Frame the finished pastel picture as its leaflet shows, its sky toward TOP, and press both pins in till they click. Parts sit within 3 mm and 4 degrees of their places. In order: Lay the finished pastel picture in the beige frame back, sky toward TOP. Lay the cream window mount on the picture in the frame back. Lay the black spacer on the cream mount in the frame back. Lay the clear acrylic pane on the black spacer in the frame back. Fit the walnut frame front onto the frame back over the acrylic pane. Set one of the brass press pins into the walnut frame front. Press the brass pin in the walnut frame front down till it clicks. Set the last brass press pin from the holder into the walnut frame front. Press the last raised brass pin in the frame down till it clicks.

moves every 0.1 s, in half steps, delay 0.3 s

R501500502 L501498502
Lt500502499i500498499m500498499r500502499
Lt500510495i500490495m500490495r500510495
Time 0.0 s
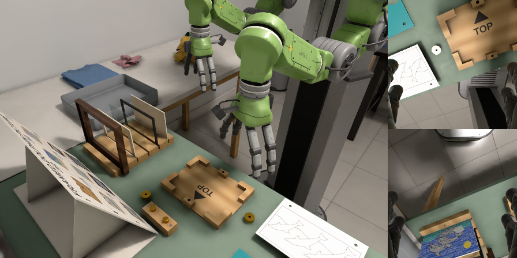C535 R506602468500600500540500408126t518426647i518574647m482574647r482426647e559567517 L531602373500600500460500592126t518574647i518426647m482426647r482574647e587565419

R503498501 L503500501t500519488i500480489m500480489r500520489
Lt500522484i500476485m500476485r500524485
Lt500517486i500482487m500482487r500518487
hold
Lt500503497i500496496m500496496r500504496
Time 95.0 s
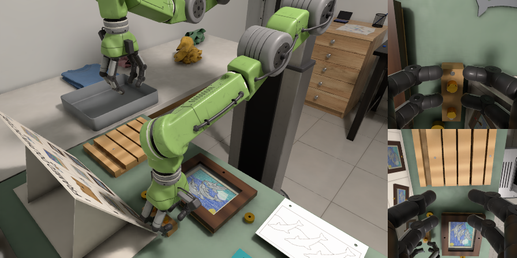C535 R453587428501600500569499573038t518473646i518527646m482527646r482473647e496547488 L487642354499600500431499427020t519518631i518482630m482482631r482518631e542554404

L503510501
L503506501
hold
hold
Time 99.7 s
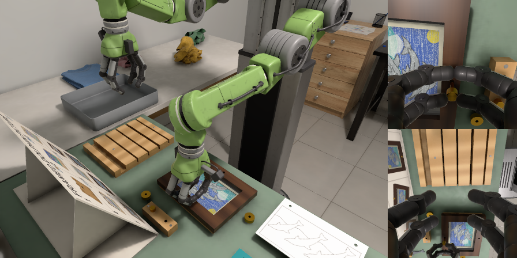C535 R453588428501600500569499573038t518473646i518527646m482527646r482473647e496547488 L500638370500600500432500427000t519508630i518495630m482487630r482513630e558560420

L503514501
L503514501m500503499r500496499
L503512501
hold
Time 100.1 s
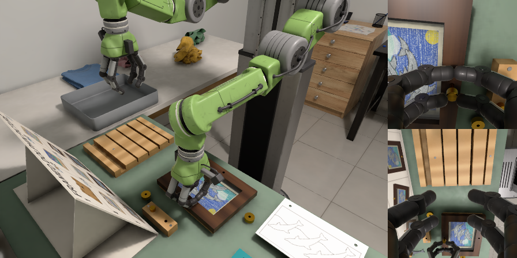C535 R453587428501600500569499573038t518473646i518527646m482527646r482473647e496547488 L500640370500600500432500427000t519508630i518495630m482488630r482513630e557561419

L504504503t500501500i500499500m500502500r500498500
Lt500505500i500494500m500499500r500501500
Lt500507501i500490501m500497501r500503501
hold
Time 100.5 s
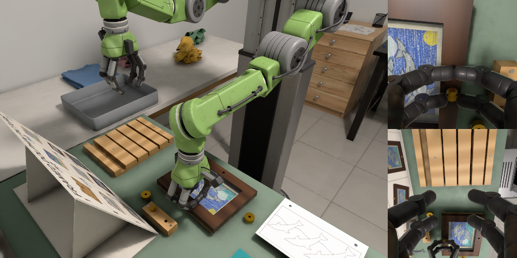C535 R453588428501600500569499573038t518473646i518527646m482527646r482473647e496547488 L500642370500600500432500427000t519508630i518495630m482487630r482513630e557561419

Lt500503500r500503501
Li500498500m500499500
hold
L501496502r500499500
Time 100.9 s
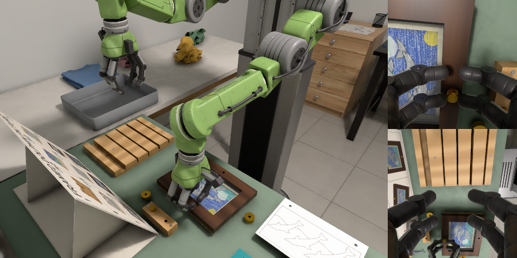C535 R453588428501600500569499573038t518473646i518527646m482527646r482473647e496547488 L500643370500600500432500427012t519514631i518487631m482485631r482515631e557562419

L501490502r500499500
L500486500
L500484500
L501486502
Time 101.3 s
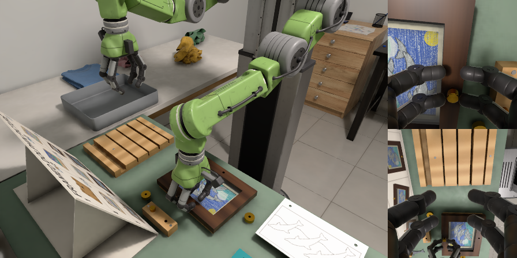C535 R453587428501600500569499573038t518473646i518527646m482527646r482473647e496547488 L500643370500600500432500427015t519516630i518485631m482484631r482516631e557562419

L501490502
hold
hold
hold
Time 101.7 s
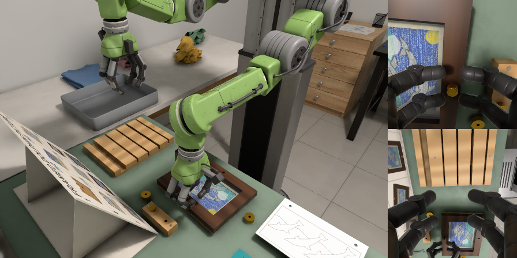C535 R453588428501600500569499573038t518473646i518527646m482527646r482473647e496547488 L500640370500600500432500427015t519516630i518485631m482484631r482515631e558561420

Lt500495500i500505500m500505500r500495500
L501500502
Lt500496500i500505500m500505500r500495500
Lt500497500i500505500m500505500r500495500
Lt500497500i500505500m500505500r500495500
Lt500496500i500505500m500505500r500495500
